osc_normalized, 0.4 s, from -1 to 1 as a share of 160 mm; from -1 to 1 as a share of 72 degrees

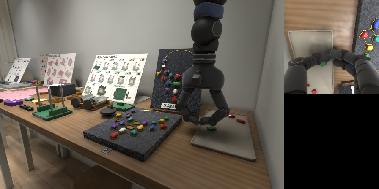R -112 -791 38, 0 0 -100, 92 40 0, 3, tips 0 -15 159, 15 6 158, -15 15 161. Base. Camera -388 -424 228, 84 -50 -23, -51 -86 -1

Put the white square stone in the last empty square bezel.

[0.534, 0.361, 0.042, 0.003, 0.002, 0.087, 1.00, 0.000, 0.000, 0.000, 0.000, 0.000, 0.000, 0.000, 0.000, 0.000, 0.000, 0.000, 0.000]
